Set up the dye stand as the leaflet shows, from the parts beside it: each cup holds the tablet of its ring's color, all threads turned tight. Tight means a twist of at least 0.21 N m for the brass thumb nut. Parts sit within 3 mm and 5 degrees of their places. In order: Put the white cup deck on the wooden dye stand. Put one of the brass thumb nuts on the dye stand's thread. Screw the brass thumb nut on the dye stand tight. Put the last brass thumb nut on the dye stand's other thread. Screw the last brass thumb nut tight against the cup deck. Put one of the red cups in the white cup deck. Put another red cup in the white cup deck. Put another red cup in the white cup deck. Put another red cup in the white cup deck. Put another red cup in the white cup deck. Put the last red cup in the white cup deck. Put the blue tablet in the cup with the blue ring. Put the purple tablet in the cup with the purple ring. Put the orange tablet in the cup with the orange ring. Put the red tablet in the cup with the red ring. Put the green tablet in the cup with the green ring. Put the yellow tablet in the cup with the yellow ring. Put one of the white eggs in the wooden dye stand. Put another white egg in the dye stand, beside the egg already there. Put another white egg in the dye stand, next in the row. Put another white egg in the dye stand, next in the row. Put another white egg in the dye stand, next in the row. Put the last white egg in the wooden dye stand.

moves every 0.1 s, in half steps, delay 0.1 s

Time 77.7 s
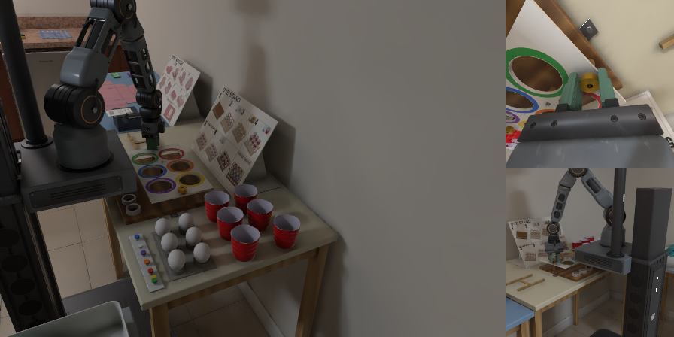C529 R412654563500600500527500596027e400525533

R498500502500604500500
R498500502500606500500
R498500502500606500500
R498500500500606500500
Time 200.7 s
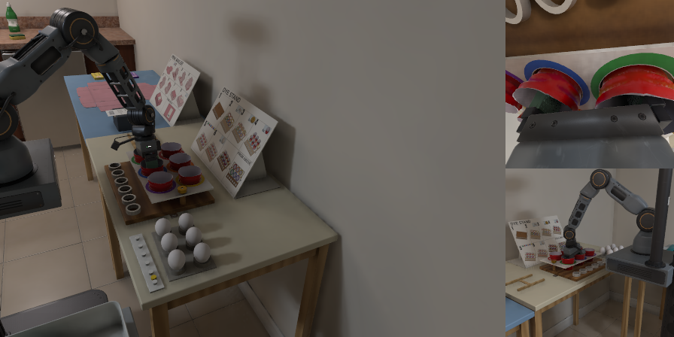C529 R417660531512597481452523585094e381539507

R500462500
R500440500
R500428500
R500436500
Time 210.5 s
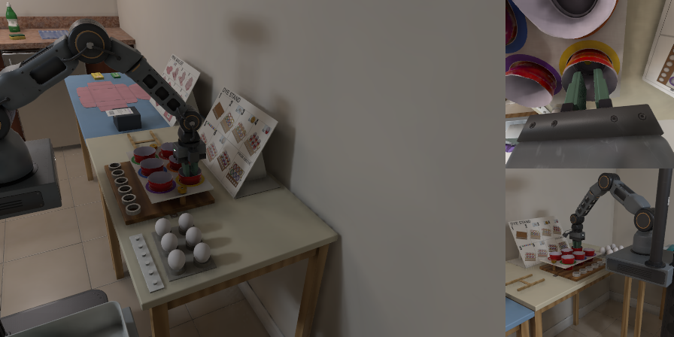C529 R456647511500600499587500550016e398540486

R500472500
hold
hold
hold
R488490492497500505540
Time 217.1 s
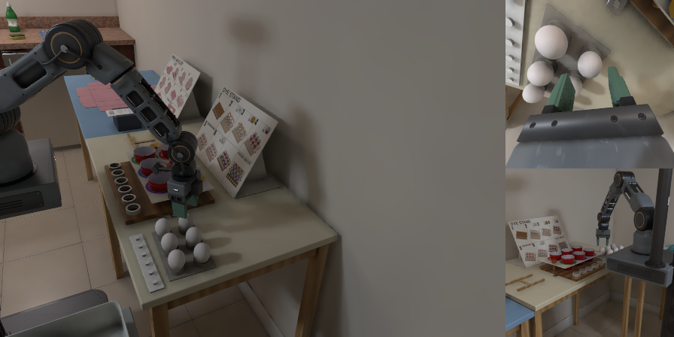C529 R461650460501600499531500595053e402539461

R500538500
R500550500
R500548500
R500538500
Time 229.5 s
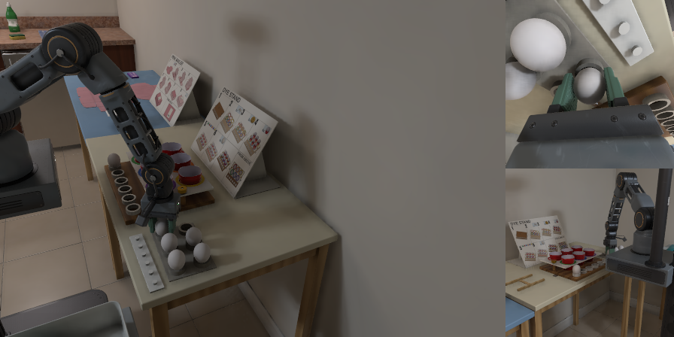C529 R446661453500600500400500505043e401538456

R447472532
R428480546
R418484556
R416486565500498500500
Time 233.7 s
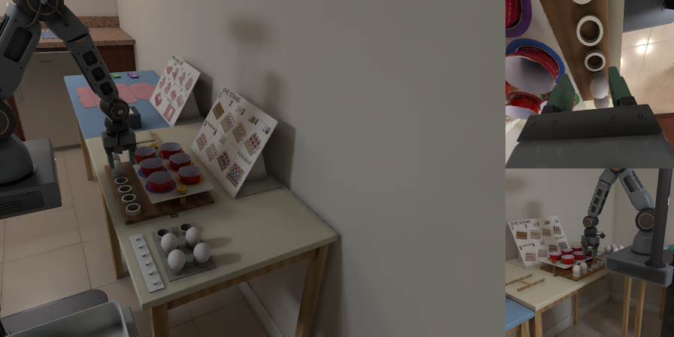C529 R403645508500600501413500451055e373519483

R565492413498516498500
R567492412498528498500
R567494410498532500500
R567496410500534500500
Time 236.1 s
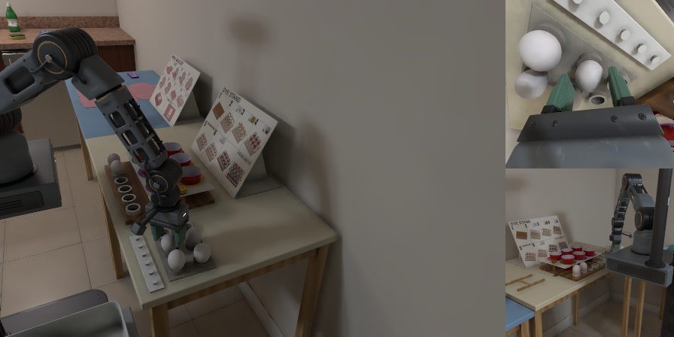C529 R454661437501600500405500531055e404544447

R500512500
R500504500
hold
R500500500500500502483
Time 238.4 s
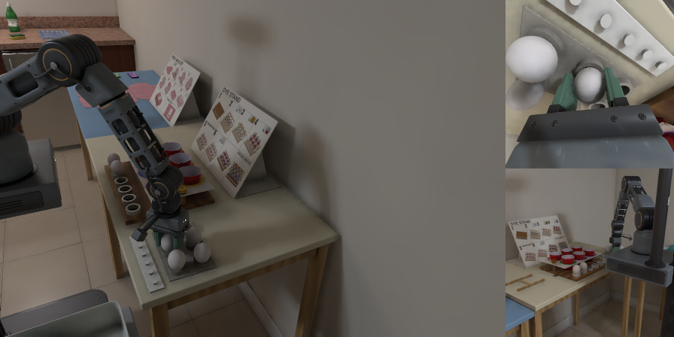C529 R454661437500600500405500531043e403542448

R446472534500484500500
R427478550500478500500
R417482561500474500500
R414486567500474500500
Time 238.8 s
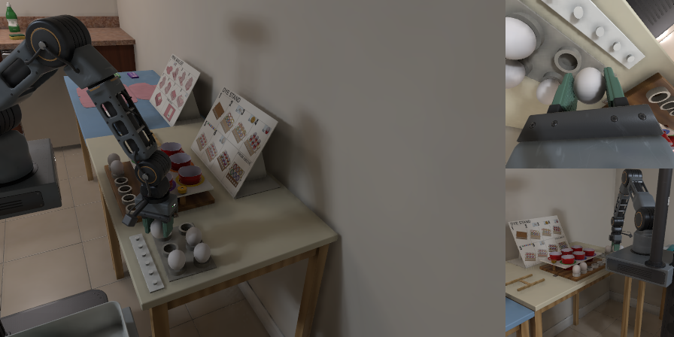C529 R441655446500600500402500518043e396532453

R417488573500474500500
R420490576500474502500
R425492579500474502500
R428492585500474502500
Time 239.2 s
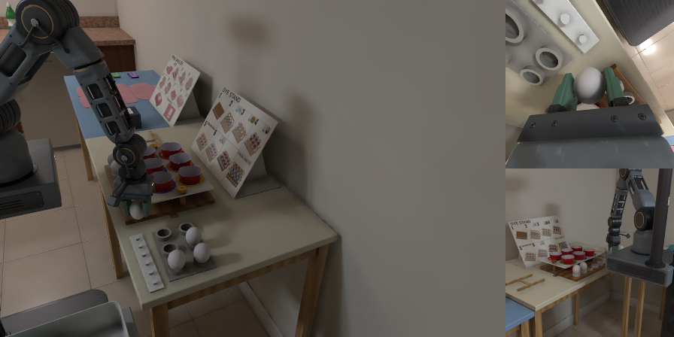C529 R423653462500600500400500498043e388524463

R433494590500474500500
R438496593502474500500
R442496594502474502500
R447498599502472502500
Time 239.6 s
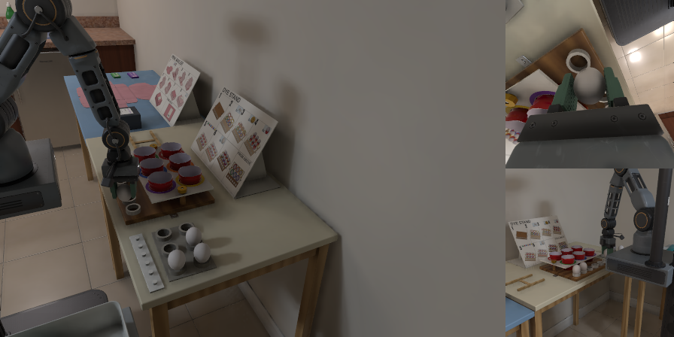C529 R409652482501600500402501478043e381521476

R452500602500472502500
R458504603500474502500
R464506602502476500500
R475512583502480500500
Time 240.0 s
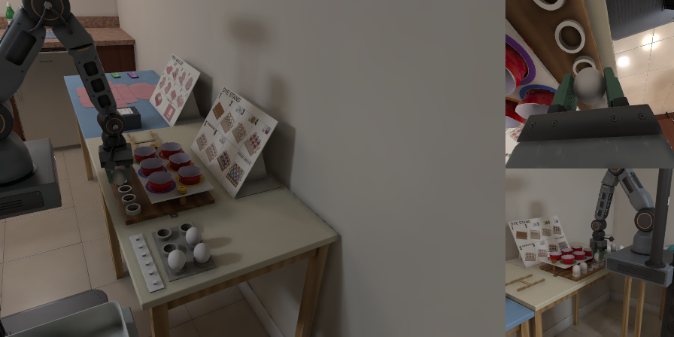C529 R399652504500600500409500459043e375522489

R483514557500486502500
R494510530502492502500
hold
hold
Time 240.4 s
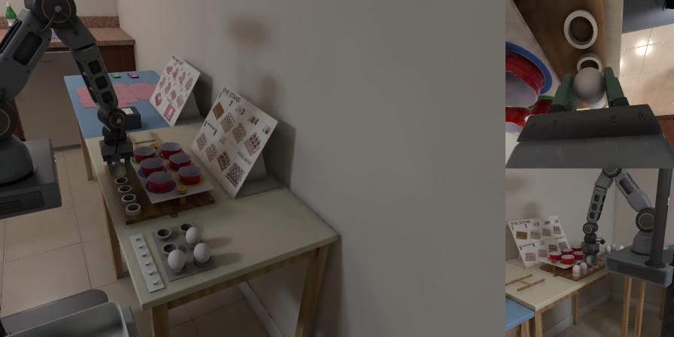C529 R396654514500600500413500450043e375524494

hold
hold
R500516502
R500532502
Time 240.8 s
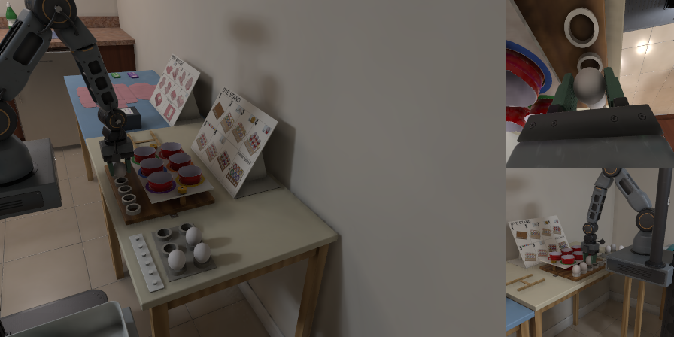C529 R396654515500600501413500450043e375525495

R500532502
R500520500500500500510
R500510500500500500509
hold
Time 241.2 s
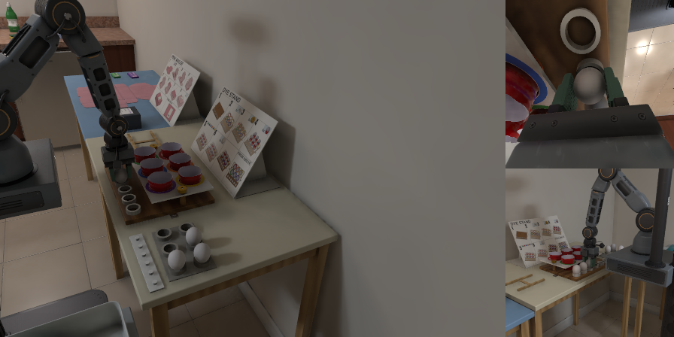C529 R396660515500600501413500450043e378529498

hold
R500502500
hold
hold
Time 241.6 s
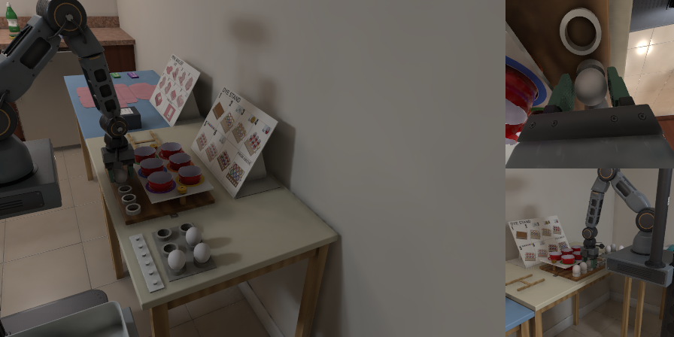C529 R396661515500600501413500450052e378529498

hold
R500474500
R502448498500500500503
R507438492
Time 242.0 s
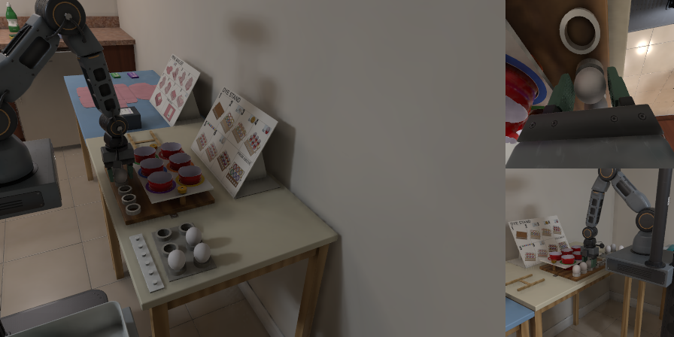C529 R396657515500600501413500450052e375525495

R517440484500502500500
R539452463
R563466442
R577478430498502500500
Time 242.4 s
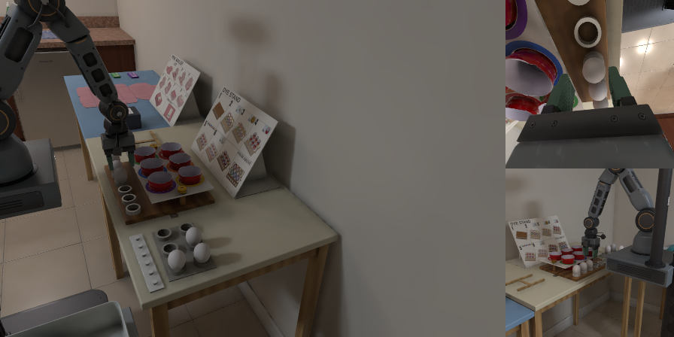C529 R402645509500600501413500451055e372519484

R579488428
R578494426
R578498426
R580500426500502498500
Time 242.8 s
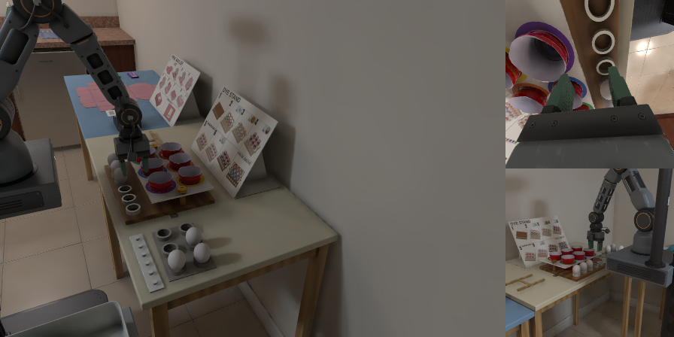C529 R419642493500600500412500452055e379520475

R580504426
R580506424
R580508426
R580508426498502500500
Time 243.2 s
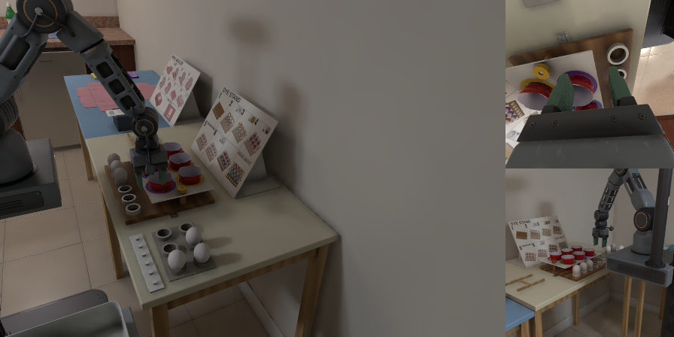C529 R436643476500600501412500453055e388525467

R580510426
R580514426
R580516426500502498500
R578518426
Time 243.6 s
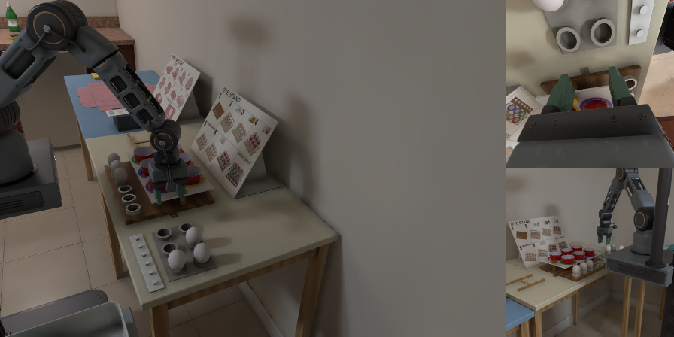C529 R453645459499600500411500454055e397533459

R575522431
R558524447
R539522463
R519514482
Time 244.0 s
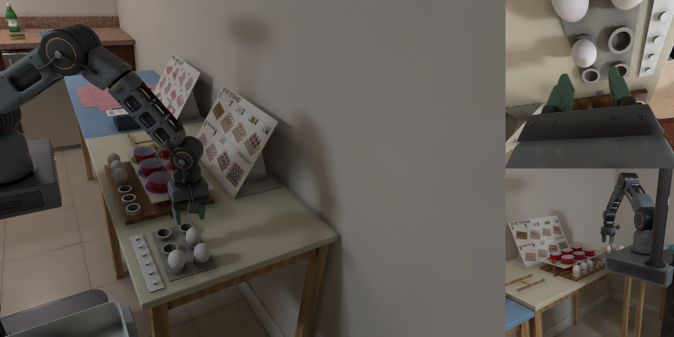C529 R467649446500600500411500454055e405544453

R507506494
hold
R500500502500502500500
hold
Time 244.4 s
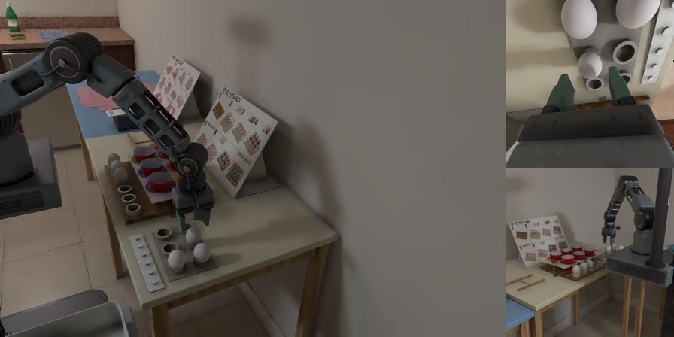C529 R469650444500600500411500455055e405545452

R500500500500500500500
R500504500
R500520500
R500536502
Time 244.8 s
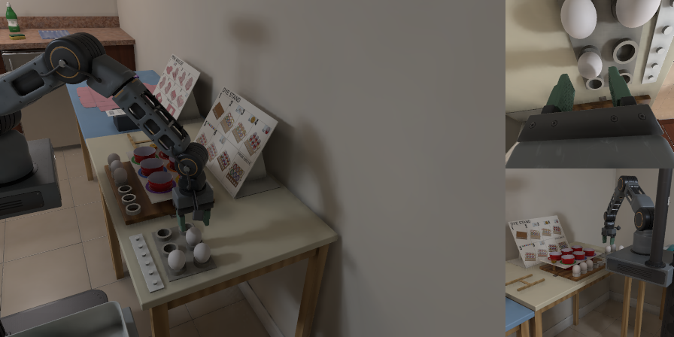C529 R469651444500600500411500455055e406546452

R500546502
R498548500
R498538500
R500526500
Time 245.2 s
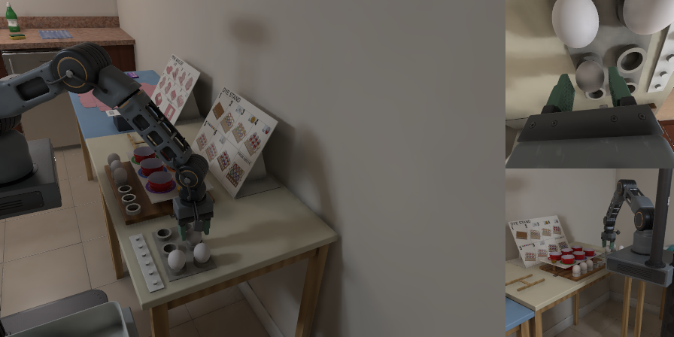C529 R469661445500600500411500455055e409552452

R500512500
R500504500
R500500500
R500500500500500500483
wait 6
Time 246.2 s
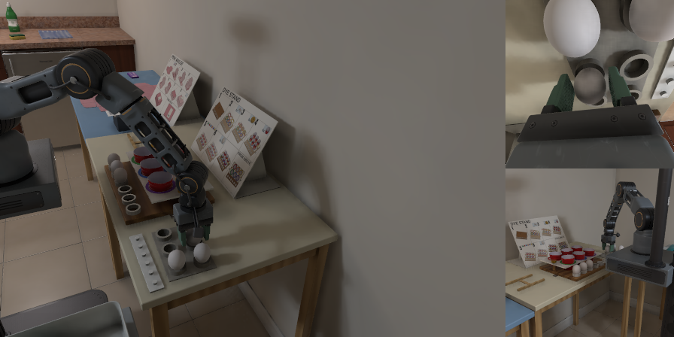C529 R469663445500600500411500455055e410553452

hold
hold
hold
hold
R500500500500500500493
R500500500500500500504
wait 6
R498480500
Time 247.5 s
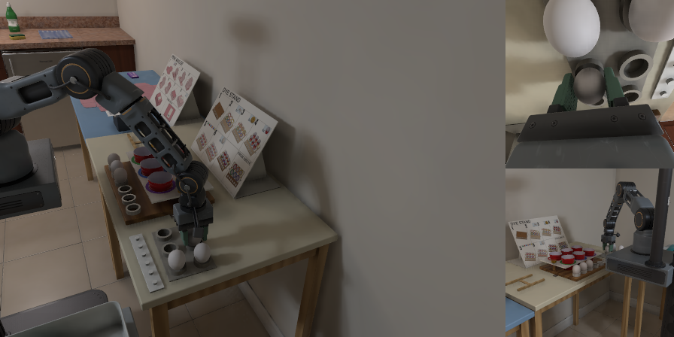C529 R469663445500600500411500455043e410553452

R494460501
R471450510
R443454518500498500500
R422462529
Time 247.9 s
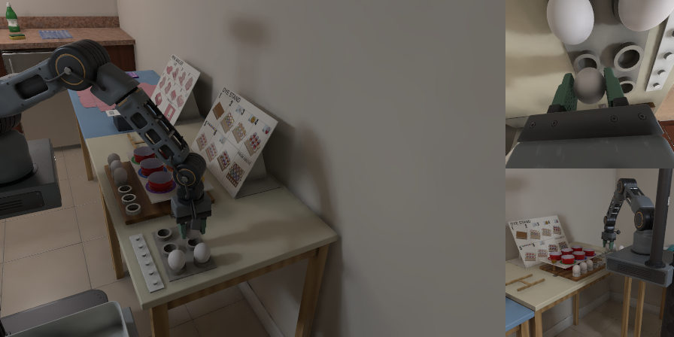C529 R464655446500600500411500455043e404542453

R413472535
R411482541500498502500
R410488548
R413492553
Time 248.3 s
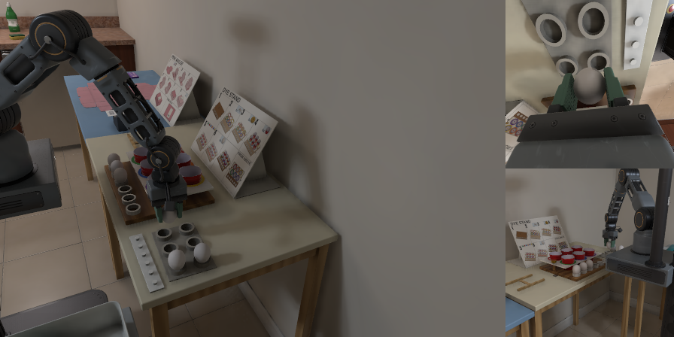C529 R446650455500600500412500453043e394530458

R416494557
R419496560500498502500
R424498565
R427502571500498500500
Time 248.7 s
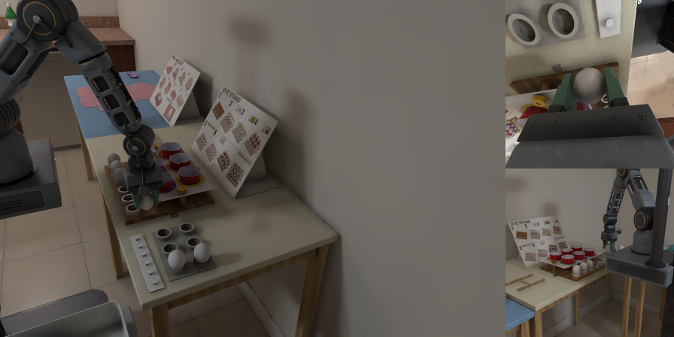C529 R428649468500600500412500453043e387523466

R430504576500498500500
R437506579
R442508582502498502500
R446512585
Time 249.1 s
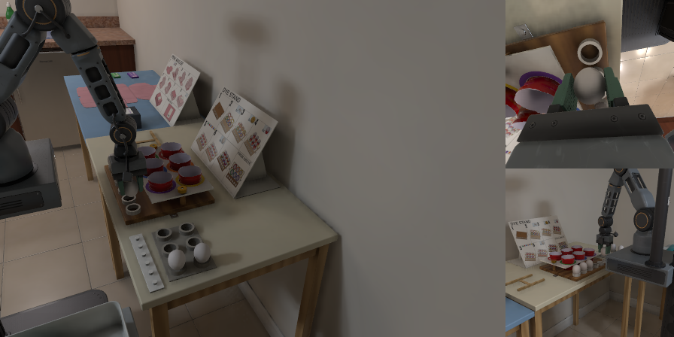C529 R413650485500600500412500452043e381521476

R452514582
R467518564500498500500
R479518543
R492512522
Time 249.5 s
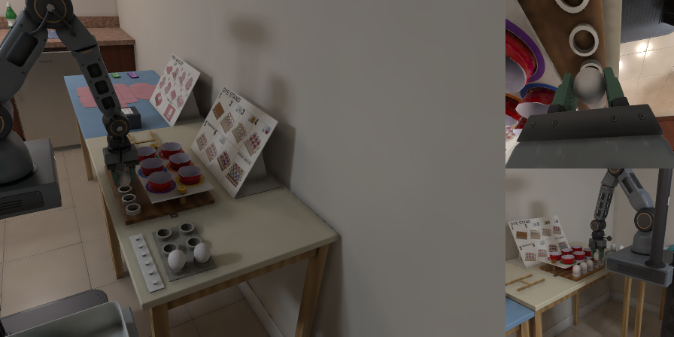C529 R404653500500600500413500450043e379524486

R498504509
hold
hold
R500516498
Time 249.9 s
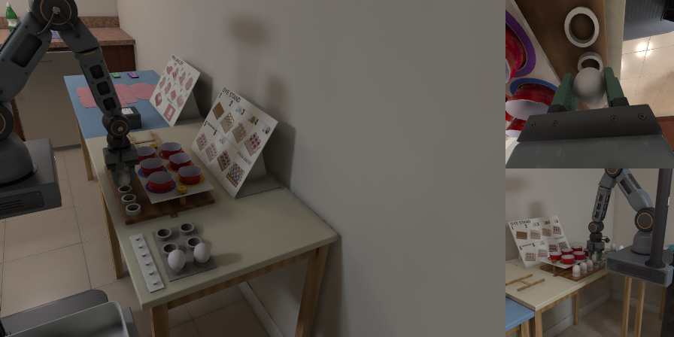C529 R403654502500600500413500450043e380524487

R500532498
R500530500
R500520500500500500510
R500510500500500500509
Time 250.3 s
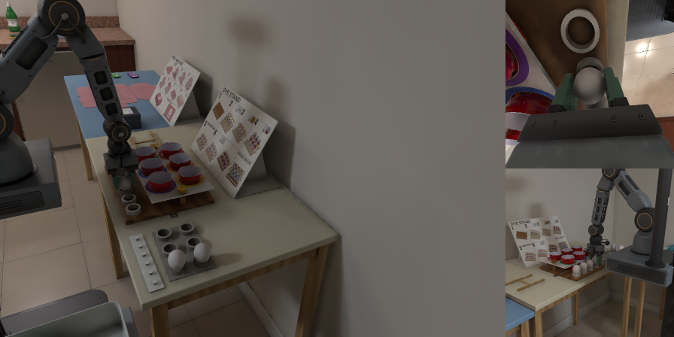C529 R403660502500600500413500450043e384528490

hold
hold
R500500500
hold
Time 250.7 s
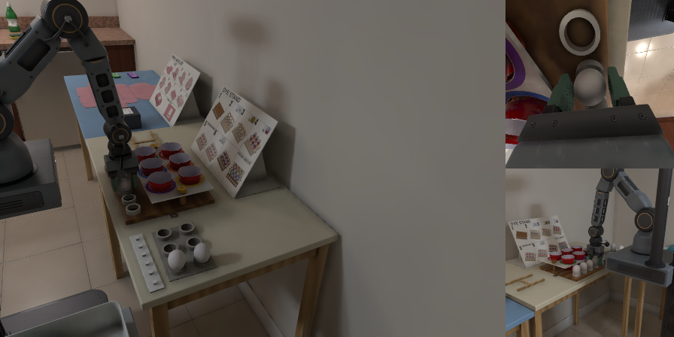C529 R403661502500600500413500450052e384529490

hold
hold
R500474500
R500450500500500500503
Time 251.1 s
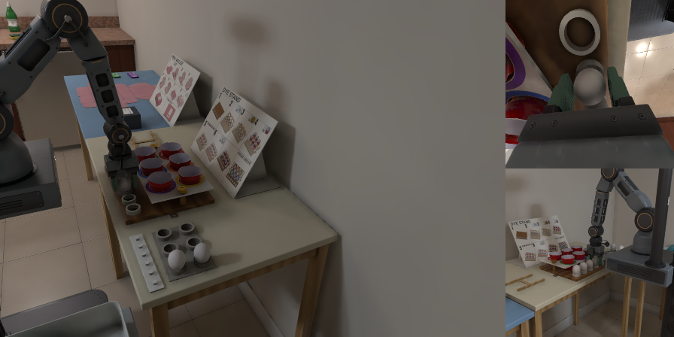C529 R403658502500600500413500450052e383527489

R503446495502502500500
R509454486500506500500
R529464463500516500500
R548474439500526500500
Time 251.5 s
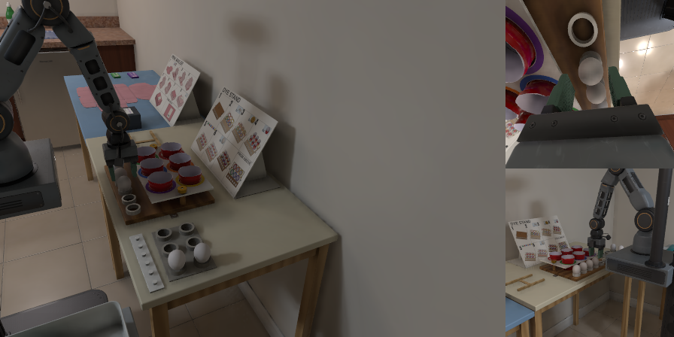C529 R406648498500600500410500456055e377520482

R561480422500530500500
R564484415500532500500
R565486411498534500500
R567490410498534500500
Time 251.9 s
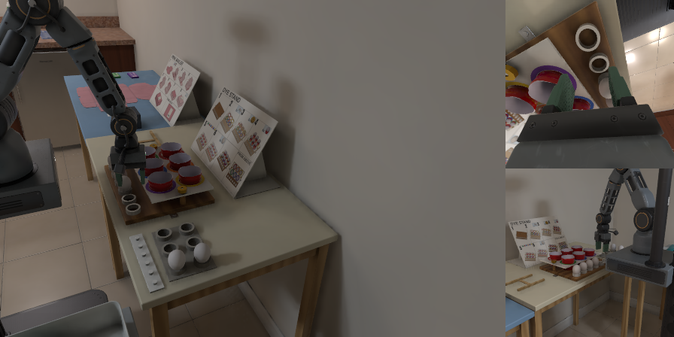C529 R419644480500600501402500478055e380519470

R567492410498534500500
R567494410500534500500
R567494410500534498500
R567498412498534498500
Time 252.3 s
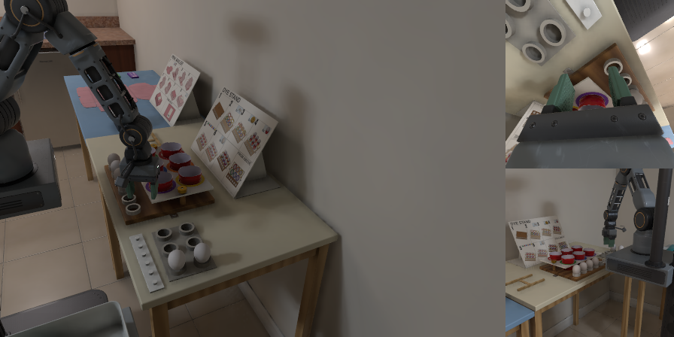C529 R434642460500600501400500504055e385522460

R565500413498534500500
R567502410498534500500
R567506410498534500500
R567510412500534498500
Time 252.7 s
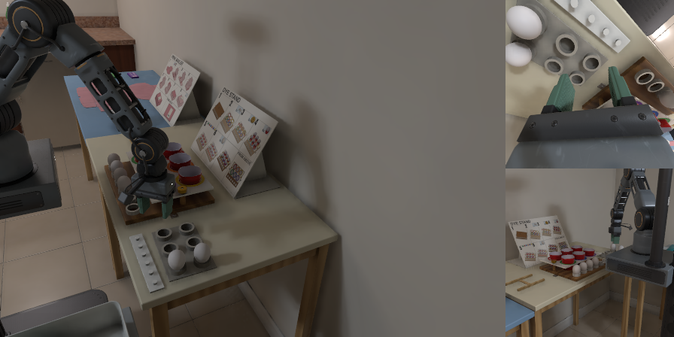C529 R448642440499600500405499530055e392529450

R566518415500534498500
R561526420498532500500
R544532439498526500500
R527534464500518498500
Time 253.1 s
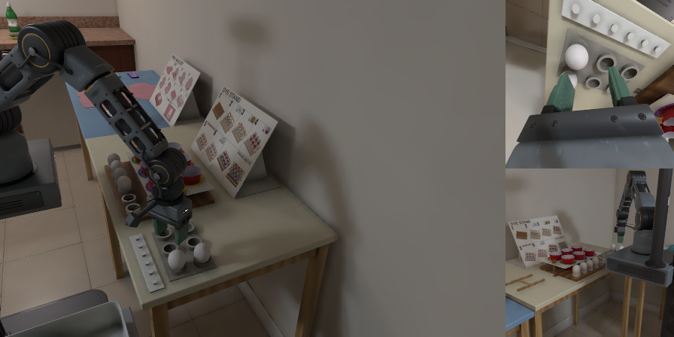C529 R460647423499600500414499551055e400540442

R513524485500510498500
hold
hold
hold
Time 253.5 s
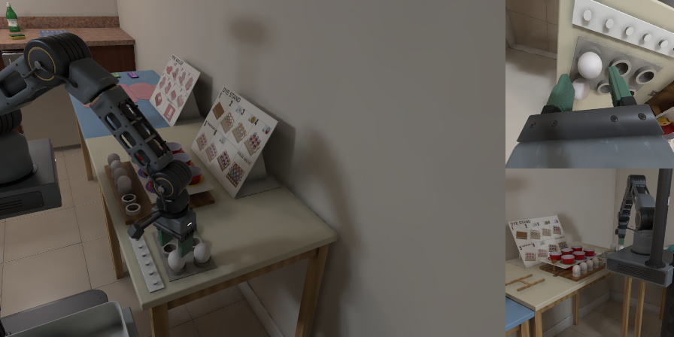C529 R461650421500600500416500555055e402543440

R500518502
R502538502
R502548500
R502548500
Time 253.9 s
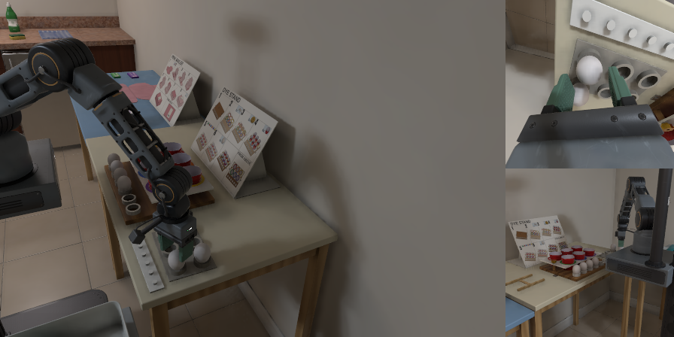C529 R462657421500600500416500555055e404547440

R500538500
R500526500
R500512500
hold
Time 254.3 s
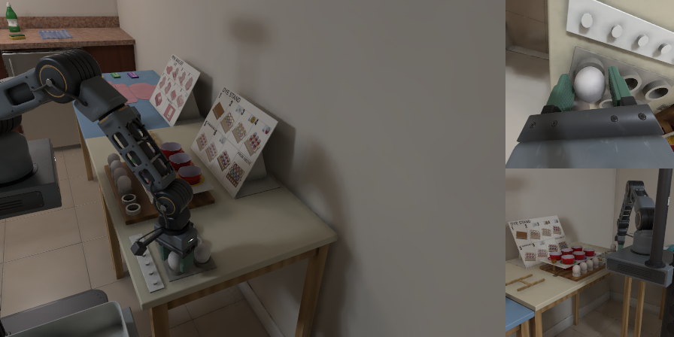C529 R462663421500600500416500555055e406551439

hold
R500500500500500500483
hold
hold
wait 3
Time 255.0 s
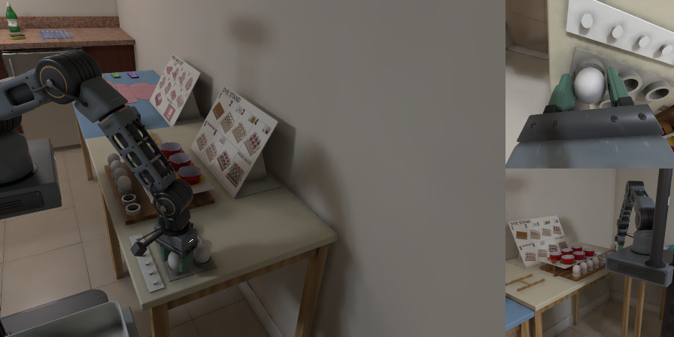C529 R462663421500600500416500555043e406551439

hold
hold
R500500500500500500493
R500500500500500500504
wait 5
R500482500
R497466505500498500500
R484466520500488500500
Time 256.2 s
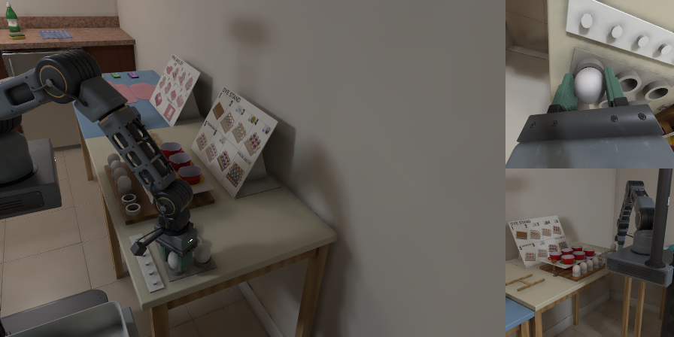C529 R462661421500600500416500554043e405549440

R469474539500480500500
R455478559500472500500
R446480571500466500500
R442484574500466502500
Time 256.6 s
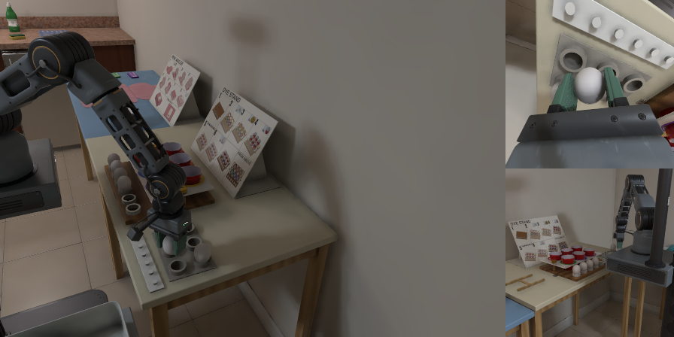C529 R454655431501600500408501539043e400539446

R440488576500466502500
R440490576500464500500
R440492576500464500500
R440492576500466502500
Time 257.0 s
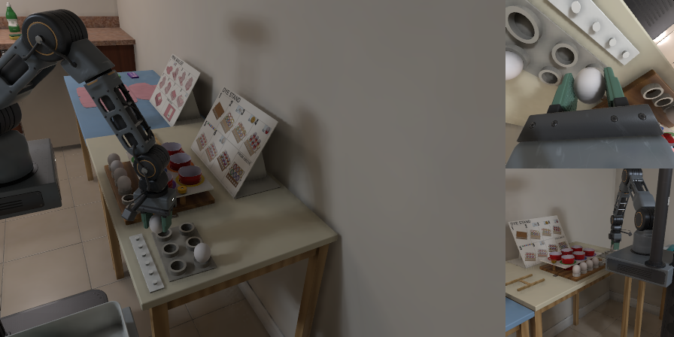C529 R441653448501600500401501513043e395530455

R440494576502466502500
R440496576502464500500
R440496576500464500500
R441498578500466502500
